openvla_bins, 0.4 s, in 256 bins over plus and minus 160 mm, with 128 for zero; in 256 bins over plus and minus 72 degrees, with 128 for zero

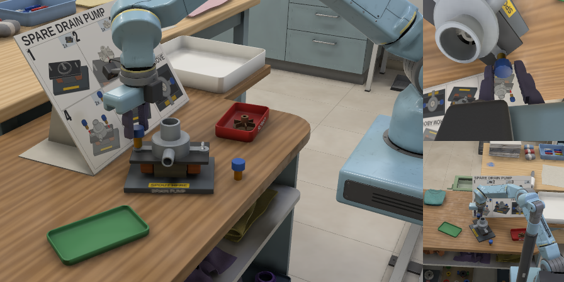R -133 -31 1016, -1 89 46, -54 39 -75, 31. Camera 547, 1 -89 -46

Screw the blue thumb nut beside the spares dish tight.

128 128 128 128 127 128 1
